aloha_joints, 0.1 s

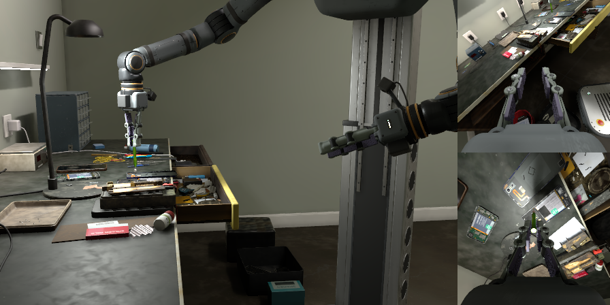R joints -9 57 70 61 -71 -23, 356 -581 885, 0 0 -100, -10 99 0, 9. L joints -3 12 84 82 -78 65, 435 85 939, 16 -91 -37, -95 -4 -31, 32. Torso joints 875. Camera 1249 440 1081, -79 -59 -17, -60 80 0
[-0.056, 0.216, 1.460, 1.431, -1.369, 1.126, 0.31, -0.149, 0.990, 1.227, 1.060, -1.242, -0.406, 0.08, 0.875]

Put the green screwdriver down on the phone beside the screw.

[-0.056, 0.216, 1.460, 1.431, -1.369, 1.126, 0.31, -0.149, 0.990, 1.227, 1.060, -1.242, -0.406, 0.00, 0.875]
